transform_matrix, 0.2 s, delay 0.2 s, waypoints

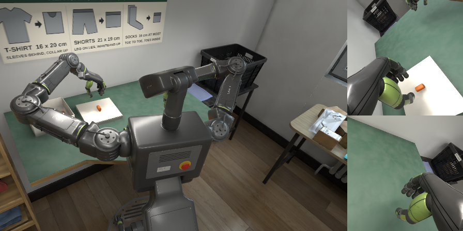R 386 -122 123, -1 -1 -100, 94 -34 0, 35, tips 15 22 125, 21 72 126, 4 72 125, -12 73 121, -27 74 110. L 486 230 133, -1 0 -100, -28 96 0, 36, tips 15 -21 124, 21 -72 125, 4 -72 125, -12 -73 121, -28 -75 109. Base. Camera -531 269 820, 71 -35 -61, -33 -93 16
right matrix: 0.338 0.941 -0.007 0.386 0.941 -0.338 -0.011 -0.122 -0.013 -0.002 -1.000 0.123; gripper: 0.035; thumb: 0.015 0.022 0.125; index: 0.021 0.072 0.126; middle: 0.004 0.072 0.125; ring: -0.012 0.073 0.121; little: -0.027 0.074 0.110
left matrix: -0.959 -0.282 -0.008 0.486 -0.282 0.959 0.001 0.230 0.007 0.004 -1.000 0.133; gripper: 0.036; thumb: 0.015 -0.021 0.124; index: 0.021 -0.072 0.125; middle: 0.004 -0.072 0.125; ring: -0.012 -0.073 0.121; little: -0.028 -0.075 0.109
base: 0.000 0.000 0.000

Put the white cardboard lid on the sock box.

right matrix: 0.342 0.940 -0.008 0.385 0.940 -0.342 -0.009 -0.122 -0.011 -0.004 -1.000 0.123; gripper: 0.036; thumb: 0.015 0.022 0.124; middle: 0.004 0.072 0.126; ring: -0.012 0.072 0.121; little: -0.027 0.075 0.110
left matrix: -0.959 -0.282 -0.007 0.487 -0.282 0.959 -0.001 0.215 0.007 0.001 -1.000 0.135; thumb: 0.015 -0.020 0.124; index: 0.021 -0.073 0.125
